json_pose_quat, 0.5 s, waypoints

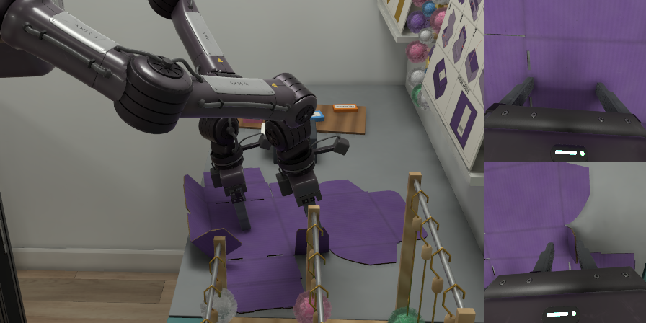R 591 -113 87, 25 9 -96, 5 -100 -8, 39. L 465 48 17, 22 0 -98, 1 -100 0, 110. Base. Camera 386 -1223 767, 6 89 -44, 100 -7 -2
{"right": {"position": [0.591, -0.113, 0.087], "rotation": [0.041, -0.991, -0.022, -0.129], "gripper": 0.039}, "left": {"position": [0.465, 0.048, 0.017], "rotation": [0.001, -0.994, -0.005, -0.109], "gripper": 0.110}, "base": [0.000, 0.000, 0.000]}

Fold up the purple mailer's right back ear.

{"right": {"position": [0.588, -0.048, 0.049], "rotation": [0.050, -0.990, -0.027, -0.131], "gripper": 0.038}, "left": {"position": [0.462, 0.050, 0.009], "rotation": [0.000, -0.994, 0.000, -0.106]}, "base": [0.000, 0.000, 0.001]}
